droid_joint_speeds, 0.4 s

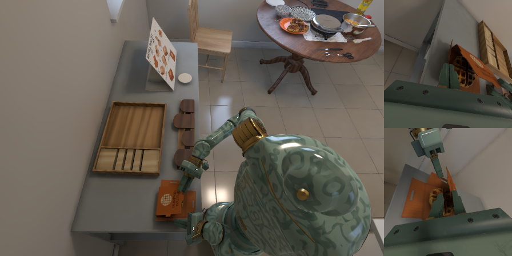R joints -39 35 12 135 -102 34 -123, 329 -228 94, 71 63 -32, 57 -25 78, 22. L joints 49 15 -89 111 18 -73 -68, 396 -115 49, 59 -56 -58, -36 -82 43, 1. Torso joints 352. Base. Camera 437 46 1049, -24 -50 -84, -92 38 4

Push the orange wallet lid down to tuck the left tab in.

[0.14, 0.15, 0.06, 0.10, -0.56, 0.49, 1.11, 0.80, 0.00, 0.00, 0.00, 0.00, 0.00, 0.00, 0.00, 1.00, 0.000, 0.000, 0.000, 0.000]
